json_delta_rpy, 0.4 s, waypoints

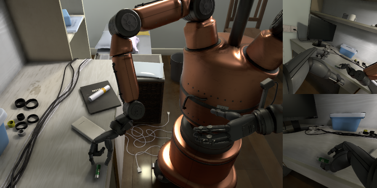R 620 -232 34, 68 37 -64, 50 -86 3, 20, tips 13 17 105, 13 62 105, 5 37 62, -8 34 56. L 484 49 270, -10 -92 -37, -99 13 -3, 81, tips 13 10 103, 18 -89 104, 3 -89 105, -11 -90 102. Camera 909 109 680, -66 -40 -63, -53 85 1

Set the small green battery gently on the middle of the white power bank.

{"right": {"position": {"x": 14.3, "y": -1.7, "z": -16.5}, "rotation": {"roll": 0.0, "pitch": 0.0, "yaw": 0.5}, "grip": 0.23, "thumb": {"thumb_x": 0.0, "thumb_y": 1.8, "thumb_z": 0.0}, "index": {"index_x": 0.0, "index_y": -1.6, "index_z": -0.1}, "middle": {"middle_x": 0.0, "middle_y": -0.5, "middle_z": 0.4}, "ring": {"ring_x": 0.0, "ring_y": 0.0, "ring_z": -1.0}}, "left": {"position": {"x": -0.1, "y": 0.0, "z": 0.1}}}
